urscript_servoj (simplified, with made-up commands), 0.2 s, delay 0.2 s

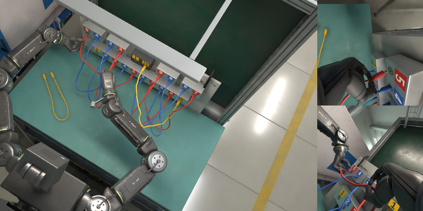R joints 78 23 -71 104 20 -44 60, 591 100 312, 55 48 -68, 54 42 73, 0, tips 14 31 91, 16 45 91, 5 38 53, -8 36 47, -18 35 43. L joints 100 48 -99 58 -52 59 -55, 703 279 268, 58 -80 -14, 1 -17 98, 0, tips 14 -31 90, 16 -44 92, 5 -38 53, -8 -36 47, -18 -35 43. Torso joints 659. Base. Camera 16 -312 1710, 38 8 -92, 49 -86 13
right: servoj([1.3532, 0.3980, -1.2341, 1.8087, 0.3450, -0.7626, 1.0559])
right: rq_move(255)
right: set_thumb([0.014, 0.031, 0.091])
right: set_index([0.016, 0.045, 0.091])
right: set_middle([0.005, 0.038, 0.053])
right: set_ring([-0.008, 0.036, 0.047])
right: set_little([-0.018, 0.035, 0.043])
left: servoj([1.7453, 0.8304, -1.7209, 1.0160, -0.9162, 1.0237, -0.9601])
left: rq_move(255)
left: set_thumb([0.014, -0.031, 0.090])
left: set_index([0.016, -0.044, 0.092])
left: set_middle([0.005, -0.038, 0.053])
left: set_ring([-0.008, -0.036, 0.047])
left: set_little([-0.018, -0.035, 0.043])
set_torso([0.659])
set_base([0.000, 0.000, 0.0000])

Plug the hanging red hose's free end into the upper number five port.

right: set_thumb([0.017, 0.048, 0.080])
right: set_index([0.019, 0.031, 0.082])
right: set_ring([-0.009, 0.036, 0.046])
left: servoj([1.7333, 0.7893, -1.7084, 0.9359, -0.9029, 1.0481, -0.9943])
left: set_thumb([0.018, -0.053, 0.075])
left: set_index([0.022, -0.023, 0.074])
left: set_middle([0.005, -0.037, 0.053])
left: set_ring([-0.008, -0.035, 0.047])
